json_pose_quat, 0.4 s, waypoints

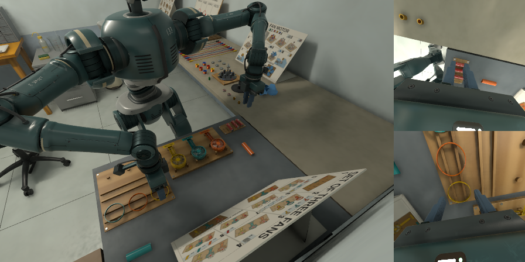R 406 -245 37, 0 1 -100, -97 25 0, 68. L 361 284 91, 0 -1 -100, 97 -25 0, 19. Base. Camera 730 -356 592, -54 48 -69, 67 74 -2
{"right": {"position": [0.406, -0.245, 0.037], "rotation": [0.004, -0.613, 0.790, 0.003], "gripper": 0.068}, "left": {"position": [0.361, 0.284, 0.091], "rotation": [0.002, 0.792, 0.611, -0.005], "gripper": 0.019}, "base": [0.000, 0.000, 0.000]}

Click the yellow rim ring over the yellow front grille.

{"right": {"position": [0.406, -0.244, 0.013], "rotation": [0.005, -0.615, 0.789, 0.003]}}
